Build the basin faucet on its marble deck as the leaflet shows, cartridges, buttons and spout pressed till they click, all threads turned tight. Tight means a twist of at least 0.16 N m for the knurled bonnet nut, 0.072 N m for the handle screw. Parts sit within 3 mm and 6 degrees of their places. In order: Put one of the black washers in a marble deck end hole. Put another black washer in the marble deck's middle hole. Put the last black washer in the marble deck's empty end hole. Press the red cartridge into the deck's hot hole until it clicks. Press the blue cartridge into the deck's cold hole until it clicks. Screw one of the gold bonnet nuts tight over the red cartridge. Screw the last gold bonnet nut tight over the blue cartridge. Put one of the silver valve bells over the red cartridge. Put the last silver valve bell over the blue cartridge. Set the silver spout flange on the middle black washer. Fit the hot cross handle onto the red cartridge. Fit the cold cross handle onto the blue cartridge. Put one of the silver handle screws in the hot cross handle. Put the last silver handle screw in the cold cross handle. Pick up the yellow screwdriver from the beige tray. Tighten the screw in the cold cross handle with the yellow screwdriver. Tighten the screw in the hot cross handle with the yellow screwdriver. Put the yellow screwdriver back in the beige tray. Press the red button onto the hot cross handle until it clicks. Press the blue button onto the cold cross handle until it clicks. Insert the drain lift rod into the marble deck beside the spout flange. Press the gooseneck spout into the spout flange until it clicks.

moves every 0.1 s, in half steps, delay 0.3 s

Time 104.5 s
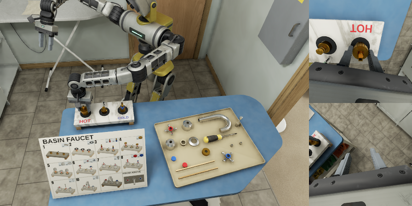C549 R362688499480588457410500543052e385650593 L418737433500600500401500515040e489675444

L500500500500606500500
L500500500500608500500
L500500500500608500500
L500500500500606500500
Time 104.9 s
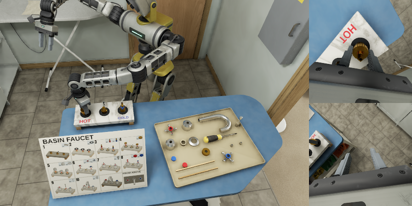C549 R362688499480588457410500543052e385650593 L418737433500600500435500576040e489676444

L500500500500606500500
L500500500500606500500
L500500500500608500500
L500500500500608500500
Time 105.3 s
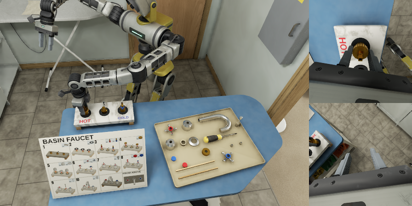C549 R362688499480588457410500543052e385650593 L418737433500600500519500598040e489676444

L500500500500606500500
L500500500500606500500
L500500500500608500500
L500500500500608500500
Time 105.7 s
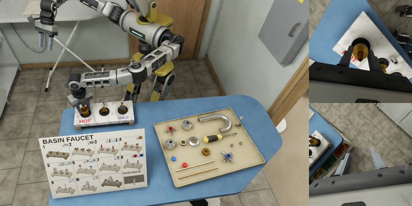C549 R362688499480588457410500543052e385650593 L418738433500600500584500555040e489677444

L500500500500606500500
L500500500500606500500
L500500500500606500500
L500500500500608500500
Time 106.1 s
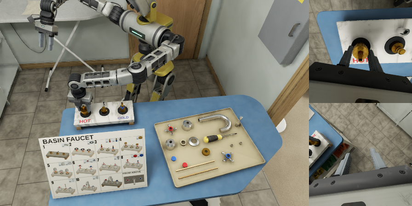C549 R362688499480588457410500543052e385650593 L418738433500600500598500478040e489677444

L500500500500600500500
L500500500500562500500
L500500500500522500500
hold
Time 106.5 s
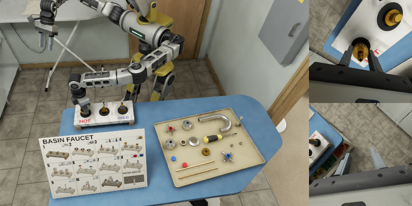C549 R362688499480588457410500543052e385650593 L418738433500600500552500415040e489677444

hold
L500500500500500500513
hold
hold
hold
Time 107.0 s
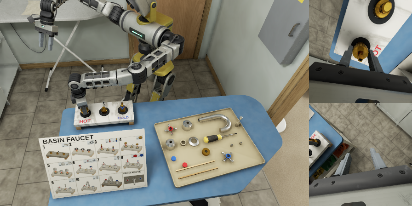C549 R362688499480588457410500543052e385650593 L418738433500600500536500407040e489677444

L500500500500492500500
L500500500500456500500
L500500500500416500500
L500500500500398500500
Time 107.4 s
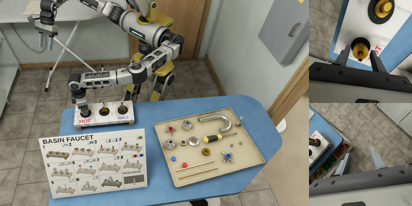C549 R362688499480588457410500543052e385650593 L418738433500600500537500407053e489677444

L500500500500394500500
L500500500500392500500
L500500500500392500500
L500500500500394500500
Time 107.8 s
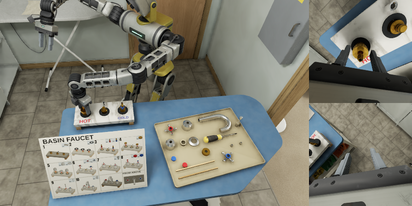C549 R362688499480588457410500543052e385650593 L418738433500600500584500445053e489677444

L500500500500394500500
L500498500500394500500
L500498500500394500500
L500500500500394500500
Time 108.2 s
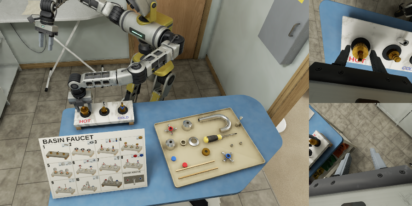C549 R362688499480588457410500543052e385650593 L418738433500600500598500522053e489677444

L500502500500392500500
L500500500500392500500e498490499
L500500500500394500500
L500498500500394500500
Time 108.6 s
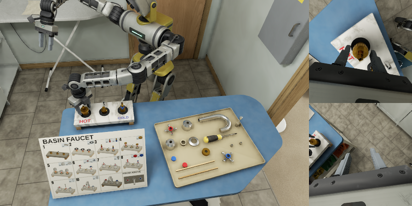C549 R362688499480588457410500543052e385650593 L418737433500600500552500585053e489677444

L500500500500394500500
L500500500500394500500
L500500500500392500500
L500500500500392500500
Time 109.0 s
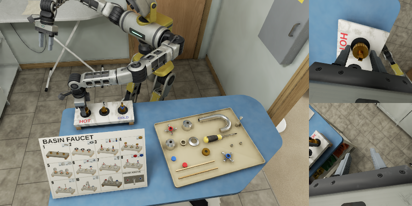C549 R362688499480588457410500543052e385650593 L418737433500600500475500597053e489675444

L500500500501394498500
L500500500501394498500
L500500500498394499500
L500500500498394499500
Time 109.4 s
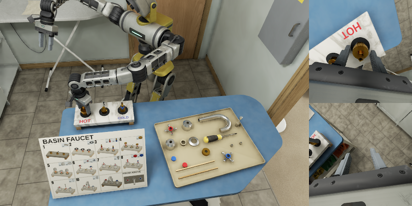C549 R362688499480588457410500543052e385650593 L418737433500600500413500549053e489675444

L500500500500394500500
L500500500500392500500
L500500500500392500500
L500500500500394500500
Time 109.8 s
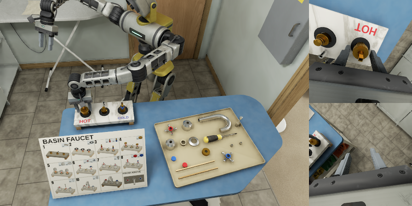C549 R362688499480588457410500543052e385650593 L418738433500600500404500472053e489675445

L500500500500402500500
L500500500500438500500
L500500500500478500500
L500500500500496500500
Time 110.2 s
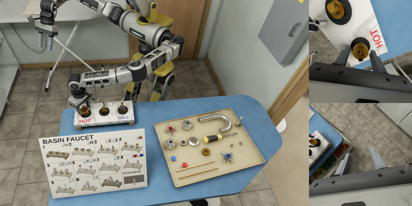C549 R362688499480588457410500543052e385650593 L418738433500600500453500412053e489674445

hold
L500500500500500500473
hold
hold
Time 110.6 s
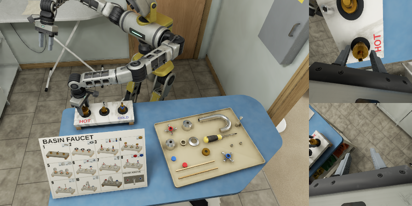C549 R362688499480588457410500543052e385650593 L418738433500600500470500405053e489674445

hold
L500500500500524500500
L500500500500566500500
L500500500500594500500
L500500500500602500500
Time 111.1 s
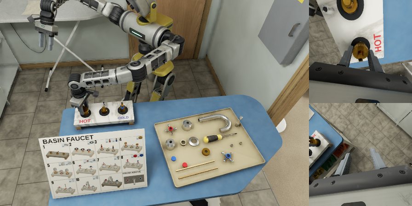C549 R362688499480588457410500543052e385650593 L418738433500600500470500405040e489674445

L500500500500604500500
L500500500500604500500
L500500500500604500500
L500500500500604500500
